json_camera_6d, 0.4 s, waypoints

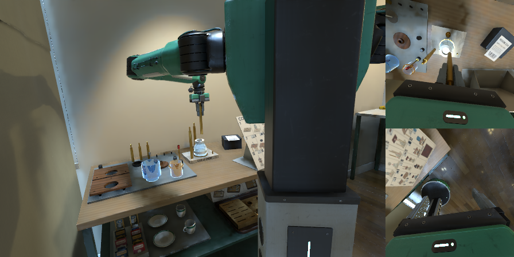R 689 -272 924, 7 97 22, 98 -4 -17, 110. L 46 -88 1205, 7 97 22, 92 -15 36, 15. Base. Camera 461, -7 -97 -22
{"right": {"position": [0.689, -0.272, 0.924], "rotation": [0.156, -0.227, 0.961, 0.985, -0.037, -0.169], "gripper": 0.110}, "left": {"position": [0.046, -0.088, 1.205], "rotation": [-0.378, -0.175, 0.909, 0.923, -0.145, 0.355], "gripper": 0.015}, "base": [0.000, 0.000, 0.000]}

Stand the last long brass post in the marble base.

{"right": {"position": [0.689, -0.273, 0.924], "rotation": [0.156, -0.229, 0.961, 0.985, -0.036, -0.169], "gripper": 0.110}, "left": {"position": [0.110, -0.068, 1.201], "rotation": [-0.370, -0.168, 0.914, 0.926, -0.148, 0.347], "gripper": 0.000}, "base": [0.000, 0.000, 0.000]}
